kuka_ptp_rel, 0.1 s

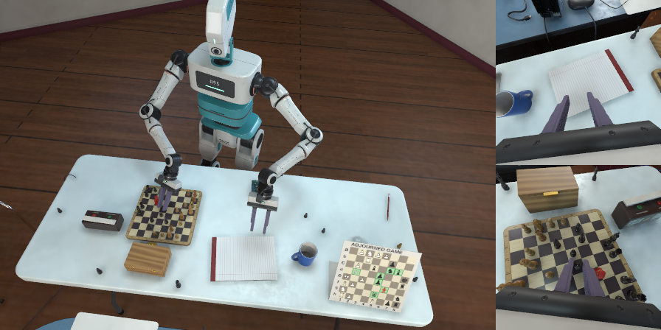R joints 58 12 -81 69 -150 70 72, 619 -63 783, 51 -7 -86, -13 -99 0, 22. L joints 48 62 -54 91 -125 66 39, 580 432 881, 46 10 -88, 21 -98 0, 44. Torso joints 396. Base. Camera 1254 632 2173, -59 -23 -77, -41 91 4

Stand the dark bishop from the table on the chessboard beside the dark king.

R: PTP_REL {A1 0.51, A2 0.41, A3 0.35, A4 1.19, A5 0.42, A6 1.07, A7 -0.09}
R: GRIP(26.4)
